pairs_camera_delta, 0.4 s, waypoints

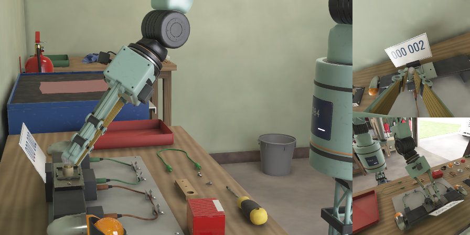R -212 73 1101, -56 81 -19, 0 23 97, 23. Camera 434, 0 -97 -23

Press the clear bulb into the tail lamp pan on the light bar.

position x=-1 y=+14 z=+3 rotation rx=-0.1 ry=+0.0 rz=+0.0 grip=-23
